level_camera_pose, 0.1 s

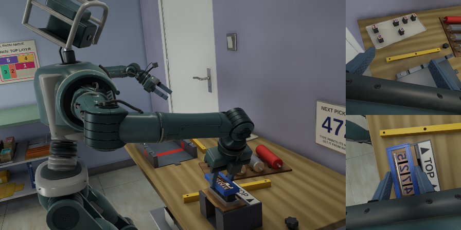R 94 420 800, -16 89 43, 94 0 35, 45. L -58 325 1552, 76 64 -12, -16 0 -99, 110. Base. Camera 1353, -3 27 96, 100 10 0
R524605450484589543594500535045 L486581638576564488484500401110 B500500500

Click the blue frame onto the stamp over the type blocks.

R524606450484589542593500535035
